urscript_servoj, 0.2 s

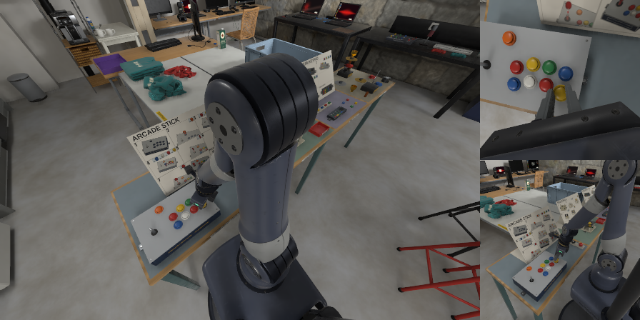R joints -10 17 129 28 19 128, 353 87 96, 26 20 -95, 60 -80 0, 23. Torso joints 510. Camera 7 114 711, 55 -33 -77, -51 -86 0
servoj([-0.1760, 0.2911, 2.2584, 0.4818, 0.3303, 2.2335])
rq_move(201)
set_torso([0.510])

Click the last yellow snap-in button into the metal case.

servoj([-0.1749, 0.3102, 2.2641, 0.5185, 0.3083, 2.1932])
rq_move(220)
